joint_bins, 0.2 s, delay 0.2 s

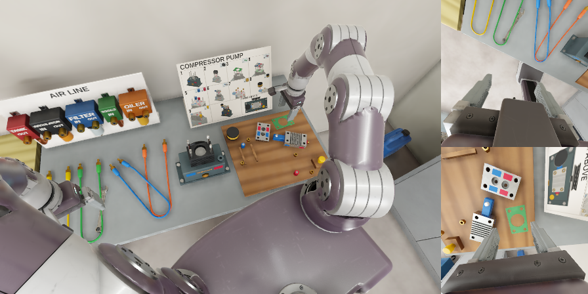R joints 35 63 19 68 0 30 67, 440 -458 102, -1 1 -100, 98 -21 -1, 67. L joints 24 15 14 120 0 31 -24, 352 315 322, 0 0 -100, 0 -100 0, 94. Torso joints 861. Base. Camera 63 97 906, 41 -25 -88, -52 -85 0

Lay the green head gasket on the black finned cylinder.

129 131 128 125 128 128 127 181 128 128 128 128 128 128 128 255 128 128 128 128
